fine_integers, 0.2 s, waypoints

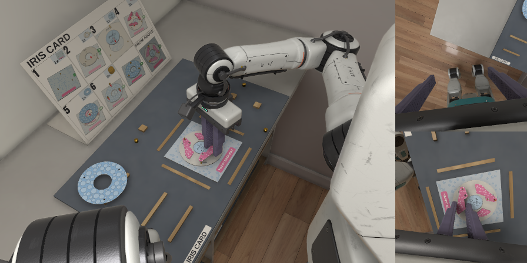R 273 -432 39, -1 2 -100, 66 -75 -2, 22. L 357 18 270, 0 0 -100, 0 -100 0, 128. Base. Camera 292 77 718, 2 -63 -77, -100 -1 -2
27286,-43156,3883,-29182,-11064,58,2223,35747,1809,27023,31409,2,3,12800,0,0,0

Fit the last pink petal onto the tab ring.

27288,-43159,3684,-29161,-11042,73,2107,35752,1828,27034,31411,0,2,12800,-19,3,-3
